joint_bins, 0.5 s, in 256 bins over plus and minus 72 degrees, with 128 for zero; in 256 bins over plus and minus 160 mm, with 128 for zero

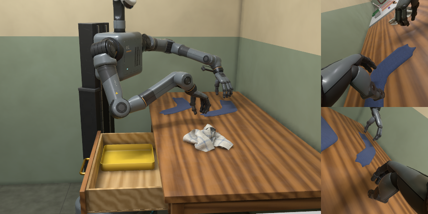R joints 18 16 -38 115 25 -75 0, 502 28 866, 5 4 -100, 62 79 6, 26, tips 17 26 123, 25 68 125, 6 68 124, -14 68 121. L joints 21 82 -31 105 95 -44 -23, 561 354 889, 3 -2 -100, -75 66 -3, 66, tips 17 -6 124, 27 -88 125, 6 -88 125, -16 -89 121. Torso joints 648. Base. Camera 892 -1576 1376, -34 90 -29, 93 36 1

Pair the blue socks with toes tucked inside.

171 119 100 89 143 146 148 70 128 128 128 128 128 128 128 128 128 128 128 128 133 118 132 92 146 112 90 177 128 128 128 128 128 128 128 128 128 128 128 128 129 128 128 128
